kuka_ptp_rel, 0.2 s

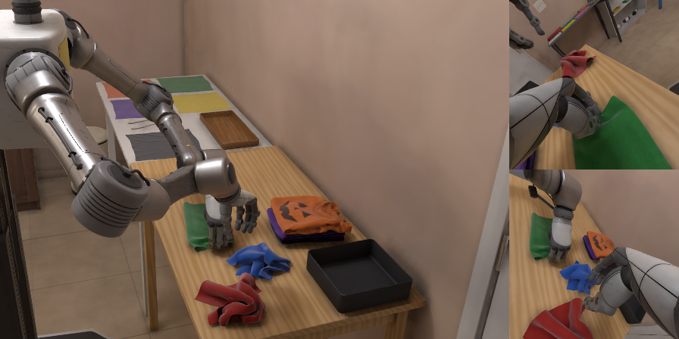R joints 32 75 -63 128 43 -38 28, 509 -265 954, 1 0 -100, 71 71 0, 34, tips 14 25 134, 25 75 136, 6 76 135, -11 76 132. L joints 44 24 -78 95 56 -47 -14, 490 -67 795, 0 5 -100, 0 100 5, 0, tips 18 -48 130, 24 -63 134, 7 -63 134, -11 -63 131. Torso joints 849. Base. Camera 230 -1492 1747, 23 87 -44, 97 -24 4

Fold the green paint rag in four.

R: GRIP(33.5)
L: PTP_REL {A1 0.08, A2 0.07, A3 -0.06, A4 0.19, A5 -0.11, A6 -0.38, A7 0.27}
L: SET_thumb({thumb_x 0.0, thumb_y -1.2, thumb_z -0.2})
L: SET_index({index_x 0.0, index_y 1.0, index_z -0.3})
L: SET_ring({ring_x 0.0, ring_y 1.2, ring_z 0.0})
